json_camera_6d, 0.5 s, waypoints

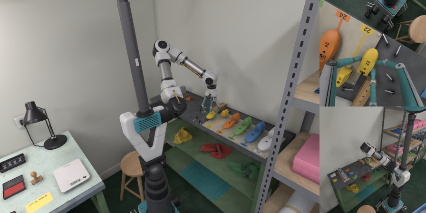R 360 48 1431, 7 86 51, -59 -37 71, 37, tips 0 -45 199, 12 9 200, -12 8 201. Base. Camera 813, -9 -87 -49
{"arm": {"position": [0.360, 0.048, 1.431], "rotation": [-0.802, 0.349, -0.486, -0.594, -0.372, 0.713], "gripper": 0.037, "thumb": [0.000, -0.045, 0.199], "index": [0.012, 0.009, 0.200], "middle": [-0.012, 0.008, 0.201]}, "base": [0.000, 0.000, 0.000]}

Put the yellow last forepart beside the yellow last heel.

{"arm": {"position": [0.397, 0.053, 1.392], "rotation": [-0.797, 0.345, -0.496, -0.602, -0.378, 0.704], "gripper": 0.022, "thumb": [0.000, -0.024, 0.196], "index": [0.002, -0.003, 0.196], "middle": [-0.001, -0.005, 0.195]}, "base": [0.000, 0.000, 0.000]}
